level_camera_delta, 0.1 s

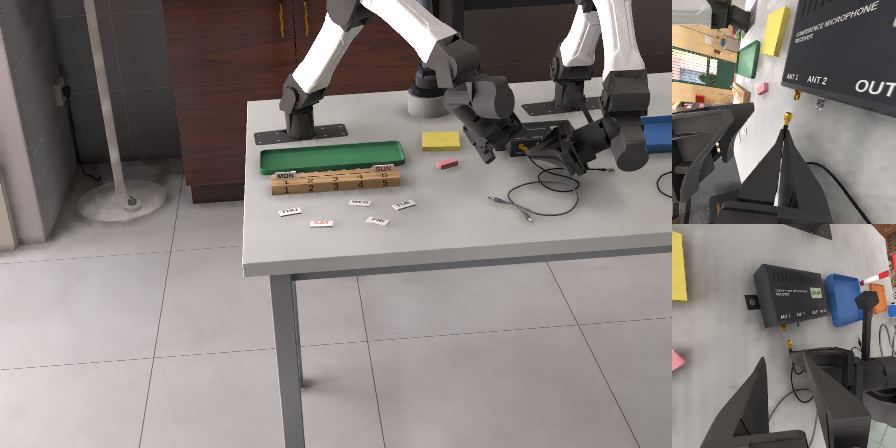R 286 770 1765, 60 71 37, 75 -66 3, 46. L 342 811 1757, -88 46 11, 47 88 5, 4. Camera 1624, -2 48 88, 100 5 0

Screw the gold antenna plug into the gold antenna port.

R516513508501500499500 L500500500499501502496
